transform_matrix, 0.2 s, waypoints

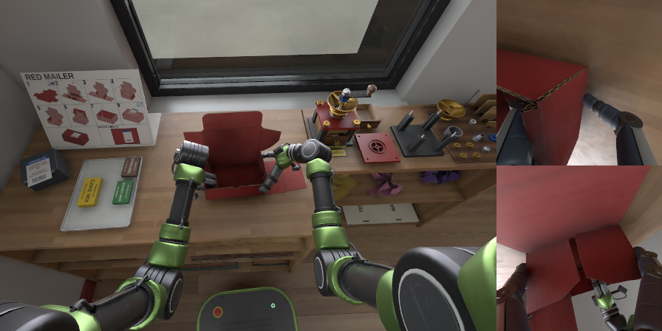R 562 -98 42, -11 75 -65, -98 3 21, 126, tips 0 -81 142, 12 81 143, -12 89 137. L 529 103 24, 10 -32 -94, -3 95 -32, 17, tips 0 12 142, 12 -22 145, -12 -22 146. Base. Camera 102 -8 819, 54 -6 -84, -10 -99 0
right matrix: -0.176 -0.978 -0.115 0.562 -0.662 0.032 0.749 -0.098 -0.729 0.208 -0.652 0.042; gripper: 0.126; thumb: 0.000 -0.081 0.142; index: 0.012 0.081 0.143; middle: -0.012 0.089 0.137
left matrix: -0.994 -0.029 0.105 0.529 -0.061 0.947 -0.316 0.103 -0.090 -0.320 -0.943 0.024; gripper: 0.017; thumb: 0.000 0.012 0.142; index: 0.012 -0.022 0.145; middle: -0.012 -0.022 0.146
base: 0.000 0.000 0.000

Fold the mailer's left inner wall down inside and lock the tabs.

right matrix: -0.176 -0.978 -0.108 0.561 -0.661 0.037 0.749 -0.096 -0.729 0.203 -0.653 0.039; thumb: 0.000 -0.044 0.151; index: 0.012 0.052 0.152; middle: -0.012 0.062 0.149
left matrix: -0.992 -0.025 0.121 0.529 -0.068 0.928 -0.367 0.101 -0.104 -0.373 -0.922 0.028; gripper: 0.002; thumb: 0.000 -0.008 0.133; index: 0.012 -0.009 0.141; middle: -0.012 -0.002 0.138
